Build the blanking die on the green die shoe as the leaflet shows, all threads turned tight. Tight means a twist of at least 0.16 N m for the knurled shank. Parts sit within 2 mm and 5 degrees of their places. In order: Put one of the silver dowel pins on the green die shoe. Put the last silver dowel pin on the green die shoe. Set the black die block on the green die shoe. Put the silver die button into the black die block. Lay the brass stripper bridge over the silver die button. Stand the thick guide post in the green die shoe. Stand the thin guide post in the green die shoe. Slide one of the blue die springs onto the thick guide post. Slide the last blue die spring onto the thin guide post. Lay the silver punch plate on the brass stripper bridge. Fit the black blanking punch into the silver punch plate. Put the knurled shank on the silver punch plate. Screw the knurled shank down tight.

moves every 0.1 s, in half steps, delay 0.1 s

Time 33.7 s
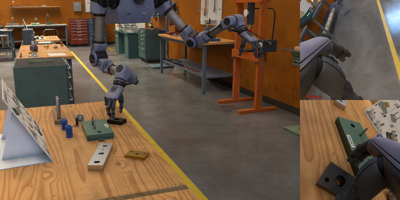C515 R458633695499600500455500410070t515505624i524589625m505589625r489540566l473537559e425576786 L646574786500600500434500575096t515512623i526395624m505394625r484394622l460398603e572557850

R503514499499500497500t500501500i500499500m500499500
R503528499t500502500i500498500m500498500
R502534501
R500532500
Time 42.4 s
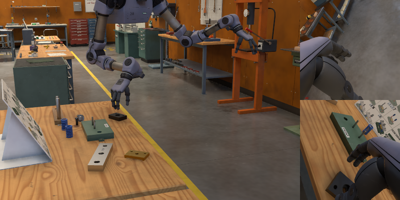C515 R461627711501600500439500421070t515504624i524590625m505589625r489540566l473537559e418571789 L651574824500600500419500559096t515512623i526395624m505394625r484394622l460398603e564557870

R481536512499516502500
R491532507502510501500
R499518502
R500506500500502500500
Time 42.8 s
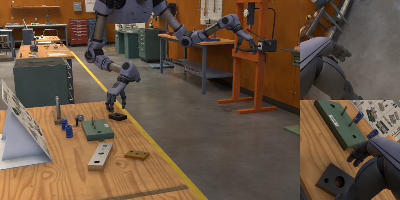C515 R458634713500600500431500428070t515504624i524590625m505589625r489540566l473537559e419571789 L651574823500600500419500559096t515512623i526395624m505394625r484394622l460398603e564557870

R500502500
hold
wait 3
R501498498
hold
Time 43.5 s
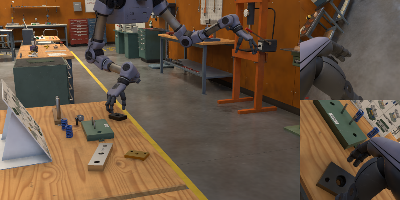C515 R458634713500600500431500428070t515504624i524590625m505589625r489540566l473537559e419572789 L651574824500600500419500559096t515512623i526395624m505394625r484394622l460398603e564557870

hold
hold
R502514501t500501500i500499500m500499500
R502528501t500503500i500497500m500498500
R502534501t500505500
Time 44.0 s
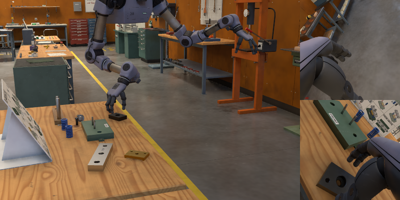C515 R458636713500600500431500428069t515505624i524589625m505589625r489540566l473537559e420572789 L651574823500600500419500559096t515512623i526395624m505394625r484394622l460398603e564557870

R502532501t501509500i500495500m500496500r500501498l500501498
R502526501t501500500i500499500m500499500r500501500l500501500
R500520500t500497500i500501500r500500501l500500501
hold
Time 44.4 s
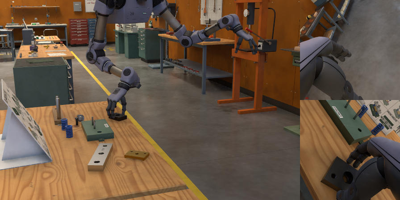C515 R458642713500600500431500428061t516510624i524585625m505586625r489541565l473538559e421572789 L651574824500600500419500559096t515512623i526395624m505394625r484394622l460398603e564557870

R498504499
hold
Rt500504500i500496500m500497500
Rt500505500i499494500m500495500
Rt500505500
